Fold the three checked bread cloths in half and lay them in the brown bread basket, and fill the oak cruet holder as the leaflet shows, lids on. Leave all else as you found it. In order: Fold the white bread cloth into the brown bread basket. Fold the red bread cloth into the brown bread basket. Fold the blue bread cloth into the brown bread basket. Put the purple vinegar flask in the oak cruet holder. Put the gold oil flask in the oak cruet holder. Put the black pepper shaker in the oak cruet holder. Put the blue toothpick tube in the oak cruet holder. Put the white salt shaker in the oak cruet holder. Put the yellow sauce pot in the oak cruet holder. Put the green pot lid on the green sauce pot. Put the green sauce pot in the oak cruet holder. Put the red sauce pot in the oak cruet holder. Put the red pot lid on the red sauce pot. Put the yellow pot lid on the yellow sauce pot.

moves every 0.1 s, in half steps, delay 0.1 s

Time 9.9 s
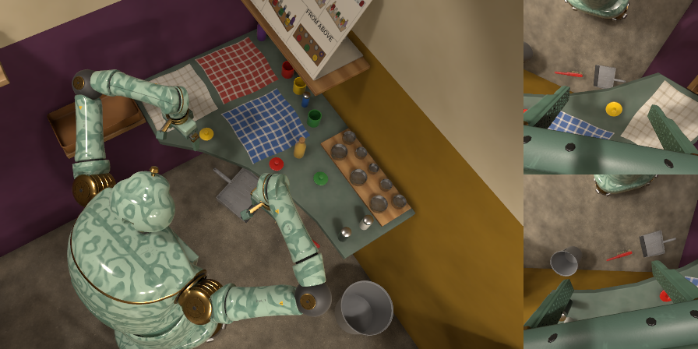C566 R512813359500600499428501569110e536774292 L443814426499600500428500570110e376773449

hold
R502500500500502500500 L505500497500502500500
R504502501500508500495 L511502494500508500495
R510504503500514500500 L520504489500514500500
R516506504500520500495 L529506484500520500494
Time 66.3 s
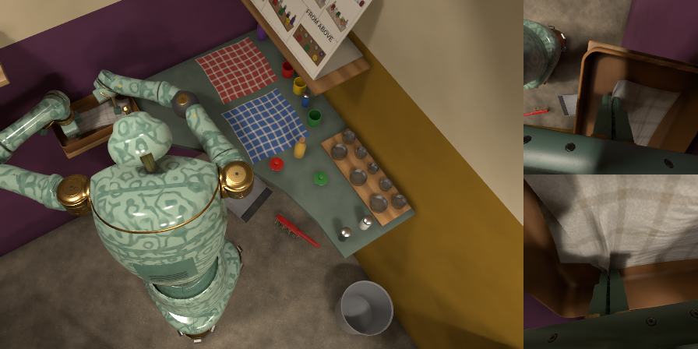C566 R363859494475591534420500441002e445804452 L341854450497600505451494587002e293809396

R508490489
R511484483
R511480483
R511480483
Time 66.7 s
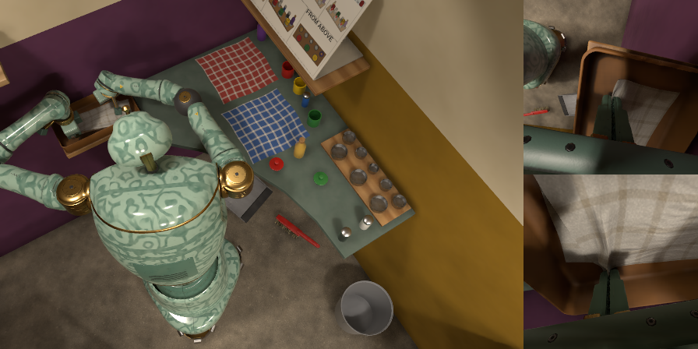C566 R364857492475591534420500441002e448802454 L341854450497600505451494587002e293809396

R511478483498500498500
R511480483
R511482483498502498500
R511482481498504498500
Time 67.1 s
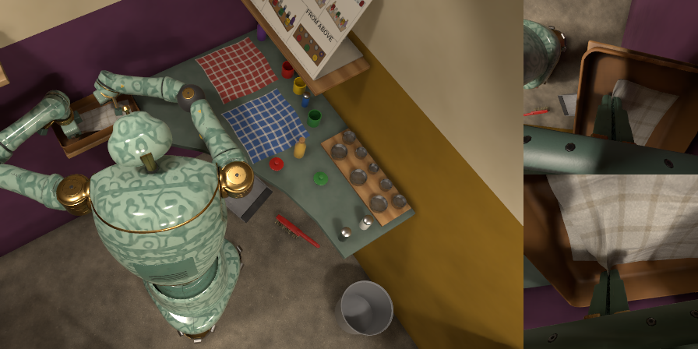C566 R366853489476591533420500440002e451798455 L340854450497600505451494587002e293809396

R511482481496504497500
R511480481496504497500
R511482479496504497500
R511482479496504497500
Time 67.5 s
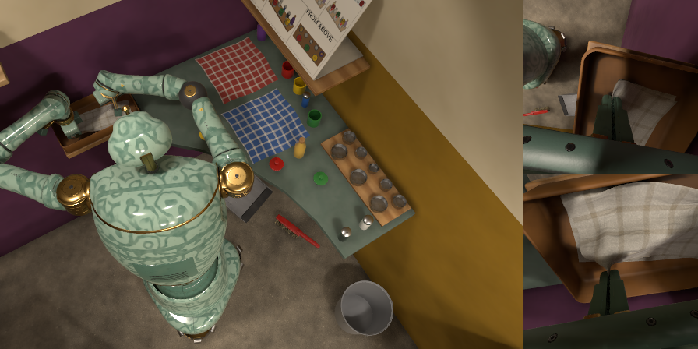C566 R368850486478592532418501442002e452795455 L340854450497600505451494587002e293809396

R511482481496504497500
R511484481496504499500
R511484479496504497500
R511482481496504497500
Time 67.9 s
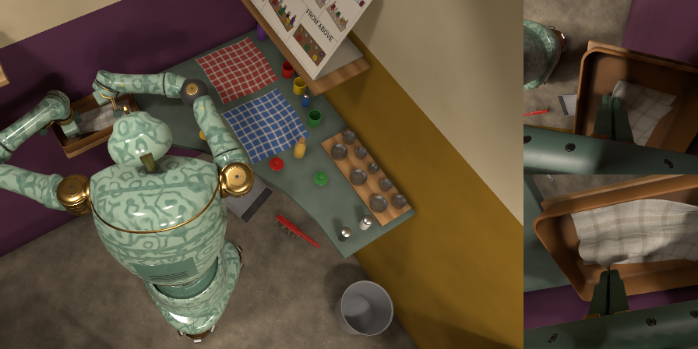C566 R371846481480593530416500445002e454791455 L340854450497600505451494587002e293809396

R511482479496504497500
R511482479496504497500
R513482480496504497500
R513484480496504497500
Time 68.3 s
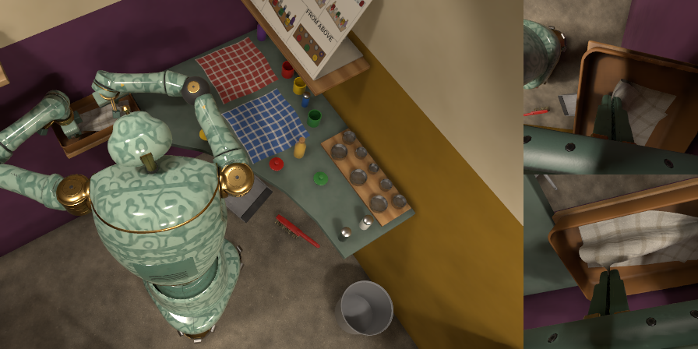C566 R373842477483594529415500447002e455788455 L341854451497600505451494587002e293809396

R511486479496504497500
R512488477496504497500
R514492478
R514496478
